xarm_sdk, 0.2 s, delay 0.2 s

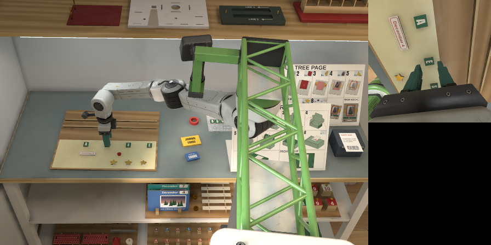R 590 583 846, -1 -1 -100, 99 11 -1, 40. Base. Camera -689 161 2225, 72 5 -69, 10 -99 3
arm.set_servo_cartesian([590.2, 583.3, 845.5, -179.4, 0.7, 96.1])
arm.set_gripper_position(363)
base.move(0.0, 0.0, 0.0)

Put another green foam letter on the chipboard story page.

arm.set_servo_cartesian([591.5, 586.1, 845.7, -179.7, 0.3, 95.6])
base.move(0.0, 0.1, 0.0)
